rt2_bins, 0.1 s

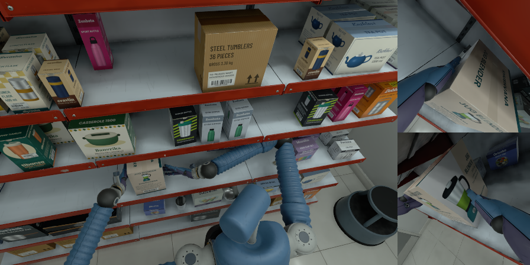R 458 303 118, -41 86 -29, 88 30 -36, 35, tips 62 120 83, 25 165 106, 2 176 113, -18 159 117. L 524 419 184, 39 -88 -27, -73 -47 49, 32, tips 62 -120 84, 27 -161 111, 4 -173 116, -18 -163 112. Camera -85 280 1182, 62 -15 -77, -20 -98 3

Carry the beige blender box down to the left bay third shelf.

0 127 140 127 128 127 127 210 128 128 128 129 127 129 129 127 129 128 128 128 128 139 128 128 128 128 218 128 128 128 128 129 129 128 129 129 128 128 128
